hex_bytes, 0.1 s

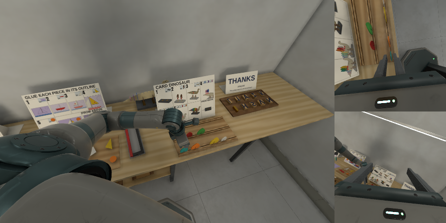R 477 130 61, -53 7 84, 82 -21 54, 128. L 95 650 329, 29 95 9, 28 0 -96, 22. Base. Head 27 49. Camera 776, 0 76 65, 100 0 0

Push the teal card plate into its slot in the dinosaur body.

8008008008008008000007F9800811800800800D37800800800800800
